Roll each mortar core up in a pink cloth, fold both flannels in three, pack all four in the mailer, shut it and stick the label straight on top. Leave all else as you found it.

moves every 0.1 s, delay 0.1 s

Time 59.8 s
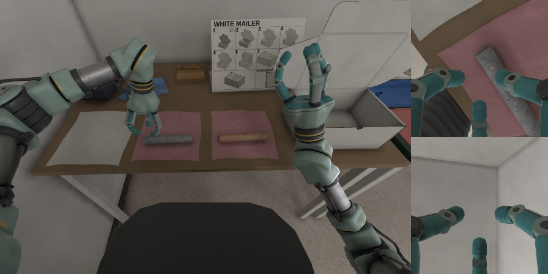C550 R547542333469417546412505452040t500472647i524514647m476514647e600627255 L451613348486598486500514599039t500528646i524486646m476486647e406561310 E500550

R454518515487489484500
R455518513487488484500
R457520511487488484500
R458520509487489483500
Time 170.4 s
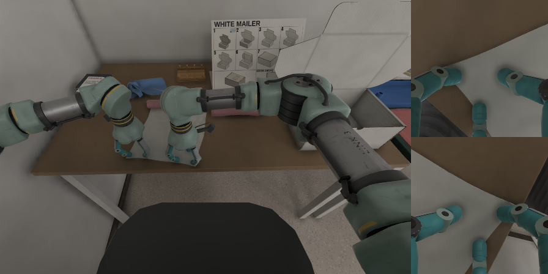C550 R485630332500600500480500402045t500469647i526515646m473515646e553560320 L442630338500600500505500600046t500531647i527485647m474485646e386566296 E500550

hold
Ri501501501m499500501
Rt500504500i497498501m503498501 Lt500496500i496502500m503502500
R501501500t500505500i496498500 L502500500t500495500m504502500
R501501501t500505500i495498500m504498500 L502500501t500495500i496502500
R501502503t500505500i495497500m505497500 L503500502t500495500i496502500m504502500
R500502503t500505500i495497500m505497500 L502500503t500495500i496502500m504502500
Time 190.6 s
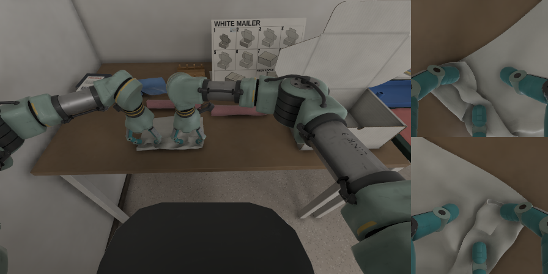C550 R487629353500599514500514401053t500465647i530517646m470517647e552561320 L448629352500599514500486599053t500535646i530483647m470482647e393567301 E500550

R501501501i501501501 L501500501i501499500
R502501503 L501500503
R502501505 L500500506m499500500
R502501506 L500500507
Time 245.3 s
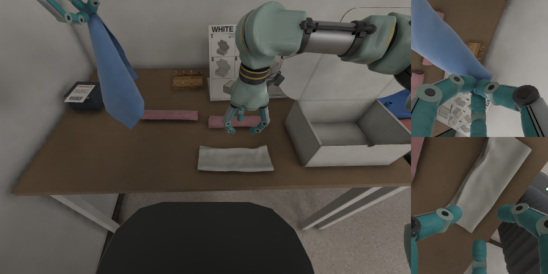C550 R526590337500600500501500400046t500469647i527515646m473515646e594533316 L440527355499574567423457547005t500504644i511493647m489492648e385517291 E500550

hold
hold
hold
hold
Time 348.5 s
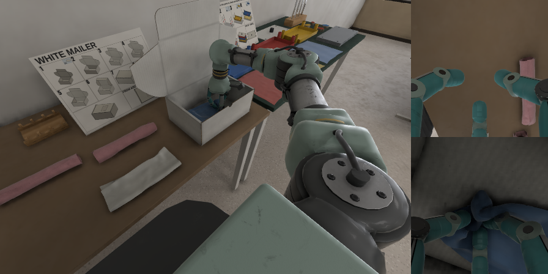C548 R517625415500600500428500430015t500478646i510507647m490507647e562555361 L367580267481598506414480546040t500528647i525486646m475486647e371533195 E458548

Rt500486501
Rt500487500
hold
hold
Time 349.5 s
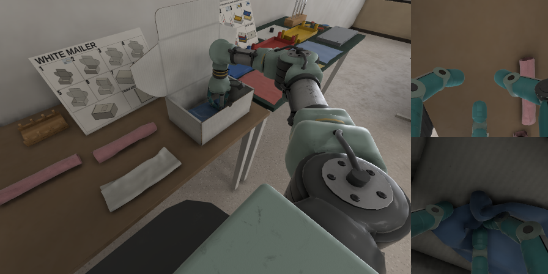C548 R517625415500600500428500430028t500458646i510507647m490507647e562554361 L367580267481598506414480546040t500528647i525486646m475486647e371533195 E458548

R499480498
R499479498
R498476497
R498474496
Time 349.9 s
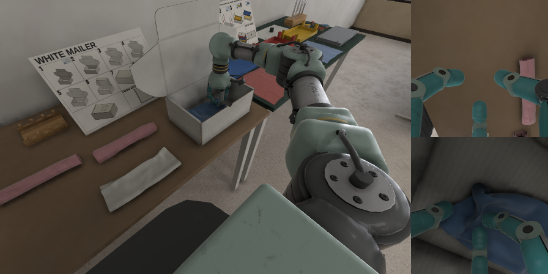C548 R517619414500600500429500430028t500458646i510506647m490506647e563552361 L367580267481598506414480546040t500528647i525486646m475486647e371533194 E458548

R497469495
R495466494
R493463492e495480501
R493463491e495481501
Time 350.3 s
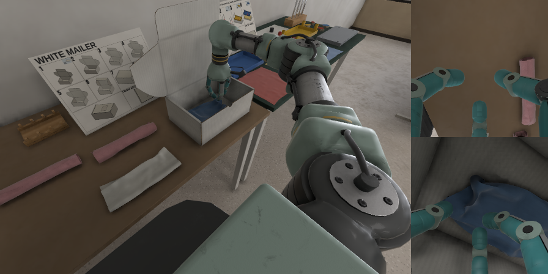C548 R516609413500600500428500430028t500458646i510506647m490506647e564548360 L367580267481598506414480546040t500528647i525486646m475486647e371533194 E458548

R493463490
R493465490
R494469492
R495476494
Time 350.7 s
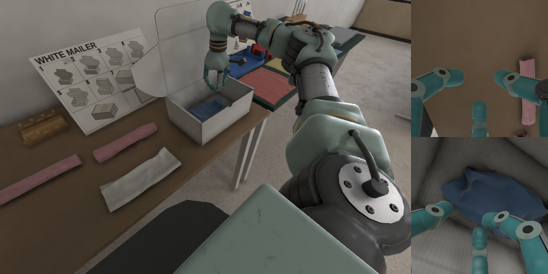C548 R513597410500600500428500430028t500458646i510506647m490506647e564541360 L367581267481598506414480546040t500528647i525486646m475486647e371533195 E458548

R497485496
hold
hold
hold
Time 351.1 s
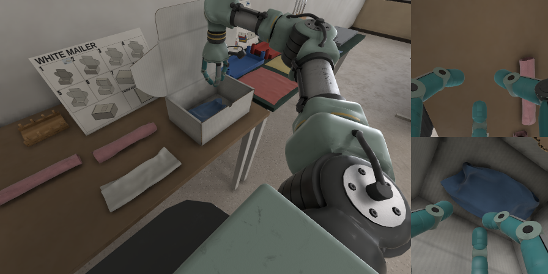C548 R512591409500600500429500430028t500458646i510506647m490506647e563539360 L367581267481598506414480546040t500528647i525486646m475486647e371533195 E458548

Rt500511500i506503499m494503499
Rt500506504
Rt500514499i513507504m487507504
Rt500518495i513508504m487507504
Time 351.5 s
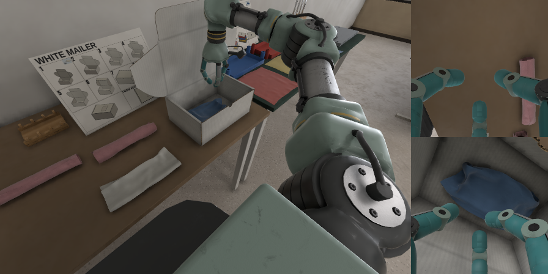C548 R512591409500600500428500430030t500466649i515509646m485509646e563538360 L367581267481598506414480546040t500528647i525486646m475486647e371533194 E458548

Rt500520494i513508504m487508504
Rt500516495i512507502m488507502
Rt500514495i512507501m488507501
Rt500514494i511506500m489506500
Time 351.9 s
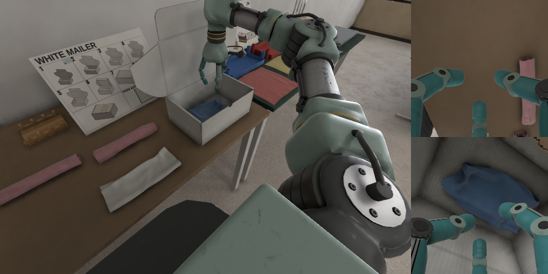C548 R512591409500600500428500430039t500489642i531518651m469518651e563538360 L367581267481598506414480546040t500528647i525486646m475486647e371533194 E458548

Rt500513495i510506500m490506500
Rt500512494i510506499m490506499
Rt500512494i510506499m490506499
Rt500511493i509505498m490505498
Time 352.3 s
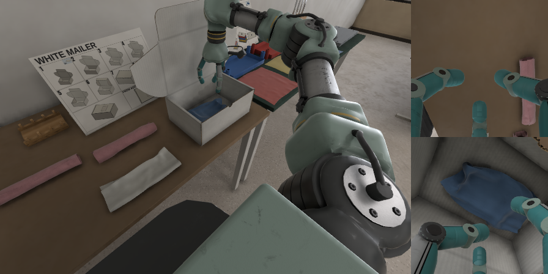C548 R512591409500600500429500430054t500505635i543525651m457525651e563538360 L367581267481598506414480546040t500528647i525486646m475486647e371533194 E458548

Rt500508494i509505498m490505498
R500498498500499500500t500504495i509505497m491505497
R500498497500496500500i509505497m491506497
R500499495501492500500t500500498i507504498
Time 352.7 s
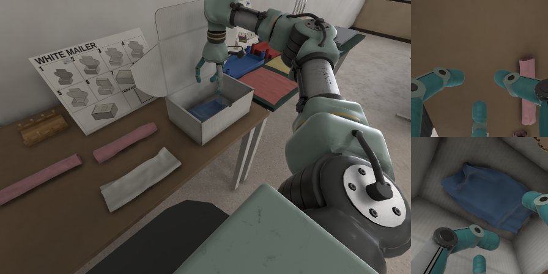C548 R512591409500600500429500430078t500515627i554532648m445531648e563538360 L367581267481598506414480546040t500528647i525486646m475486647e371533194 E458548

R500499493501487500500t500500498
R500500492501482500500t500501497
R500500491501479501500t500501497m499500500
R500500490501478501500t500502497
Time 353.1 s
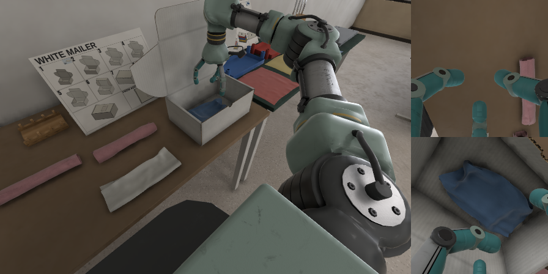C548 R511591407500600501442501419086t500516624i559535647m441535647e564539360 L367581267481598506414480546040t500528647i525486646m475486647e371533194 E458548

R500501490501479501500t500501498
R500501491501479500500
R500502492501479500500
R500502492501478500500
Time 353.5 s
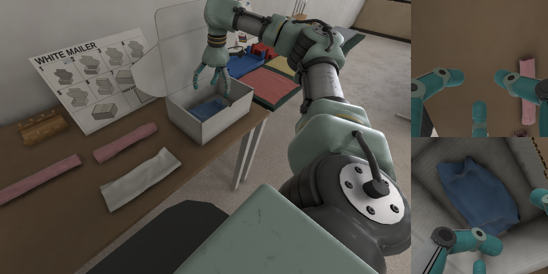C548 R511592404499600502465501406087t500517622i559535647m440534647e567541359 L367581267481598506414480546040t500528647i525486646m475486647e371533195 E458548

R500502492501478501500t500500498
R500502492502478501500
R501503492502479500500t500500498
R501503492502479500500t500500498
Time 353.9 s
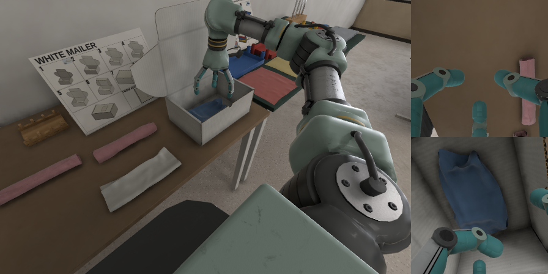C548 R511593402497600503491503400087t500517620i559535647m440534647e569543359 L367581267481598506414480546040t500528647i525486646m475486647e371533195 E458548

R500503493501479500500
R500504493501478501500
R501504494502478500500
R501506494502478500500
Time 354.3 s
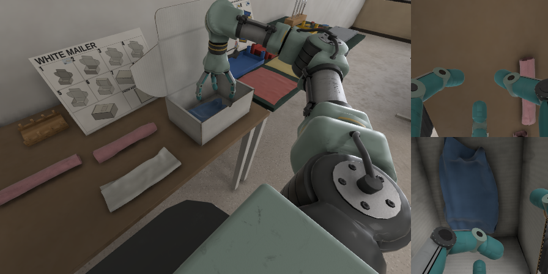C548 R511595400496600504518505402087t500517618i559535647m440534647e571545358 L367581267481598506414480546040t500528647i525486646m475486647e371533195 E458548

R501506494502479500500t500500501
R501507494502479500500e504503498
R501508494503479500500
R501510495503479500500t500500502
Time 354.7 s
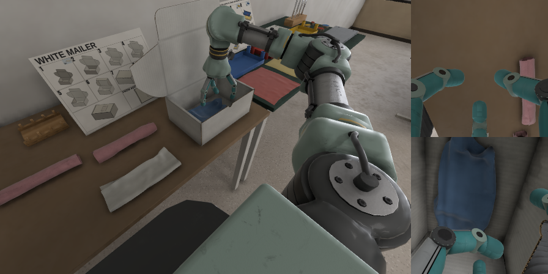C548 R511598398495600506543507410087t500517619i559535647m440534647e573547357 L367581267481598506414480546040t500528647i525486646m475486647e371533195 E458548

R501513494503479500500
R501516495502479500500t500500502
R501519496502484500500
R501522497501490500500t500500498
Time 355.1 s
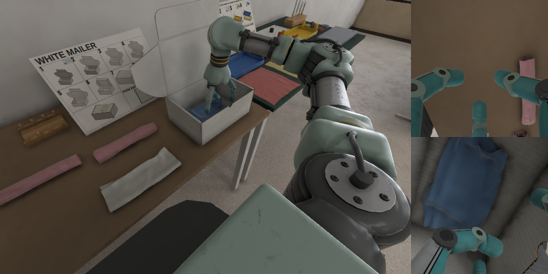C548 R512603397494600507565510424087t500517621i559535647m440534647e576550357 L367581267481598506414480546040t500528647i525486646m475486647e371533195 E458548

R501523498t500500498
R501523499
R500522499t500500498
R500522499
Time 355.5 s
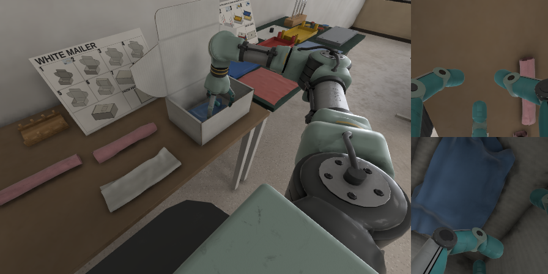C548 R512612397493599508569510428087t500517619i559535647m440534647e577553356 L367581267481598506414480546040t500528647i525486646m475486647e371534195 E458548

R500521499t500500499
R501519499
R500515499t500500501
R500512498
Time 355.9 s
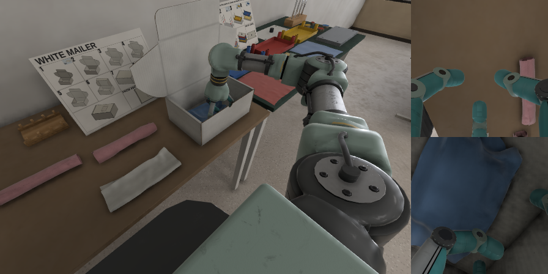C548 R512620397493599507569510428088t500517618i559535647m440534647e576556356 L367581267481598506414480546040t500528647i525486646m475486647e371533195 E458548

R500510499t500500501
R500509499t500500501
R500507499t500500502
R500505499
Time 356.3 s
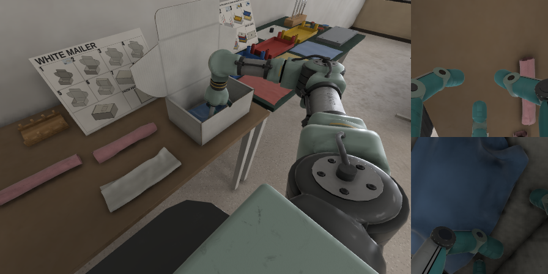C548 R512624397493599507569510428088t500518619i559535647m440534647e576558356 L367581267481598506414480546040t500528647i525486646m475486647e371533195 E458548

Rt500500502
Rt500500501
R500499499t500500498
Rt500499499
Rt500499498
Rt500500498
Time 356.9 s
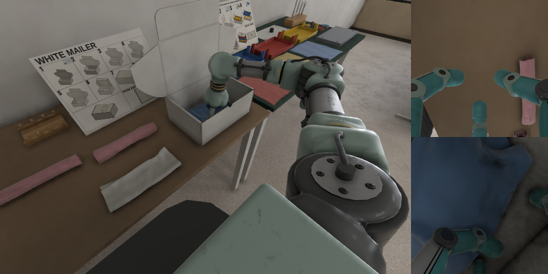C548 R512625397493599508569510428087t500517620i559535647m440534647e576559356 L367581267481598506414480546040t500528647i525486646m475486647e371533195 E458548

R499498500501500501500
R497498501502500502500
R496497504503500503500
R494497505504500503500
R494497506504500504500t500500501
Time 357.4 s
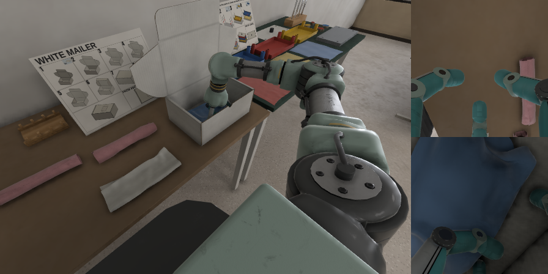C548 R511625398491599509569513428088t500517618i559535647m440534647e576559356 L367581267481598506414480546040t500528647i525486646m475486647e371533195 E458548

R493497506505500504500
R493497506505500504500t500500502
R493497506505500504500
R494497506505500504500t500500502
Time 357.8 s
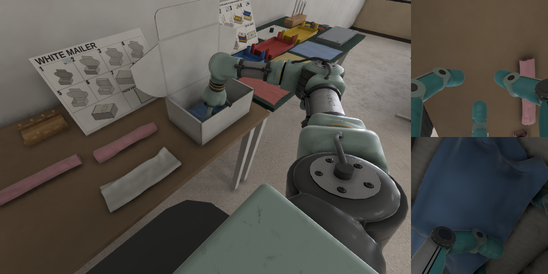C548 R508624400487598515568520429088t500517619i560535647m440535647e577559356 L367581267481598506414480546040t500528647i525486646m475486647e371533195 E458548

R493497507505500504500t500500502
R493497507505500504500t500500501m501499500
R493497507505500504500t500500498
R493498506505500505500t500499498m502499500
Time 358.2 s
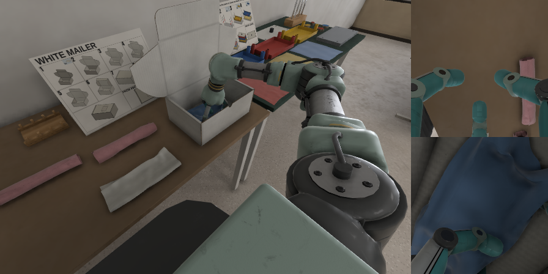C548 R505624403482596520567527431088t500517622i560535647m440535647e577560356 L367581267481598506414480546040t500528647i525486646m475486647e371534195 E458548

R494497506505500505500
R494497506505500505500t500500498
R494497507506500504500m501499501
R493497507506500505500m500499501
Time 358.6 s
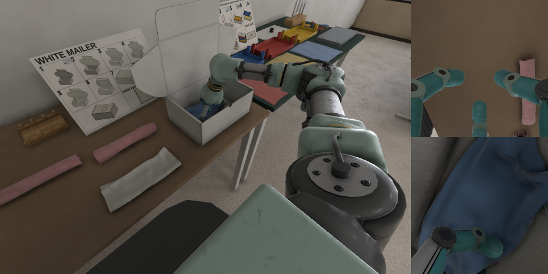C548 R503623406477594525565534432087t500517619i560535647m441534646e577561355 L367581267481598506414480546040t500528647i525486646m475486647e371534195 E458548

R493498506506500505500m499499501
R493498506506500505500t500500501
R493498506506500505500
R494498506505500504500t500500501m501500500
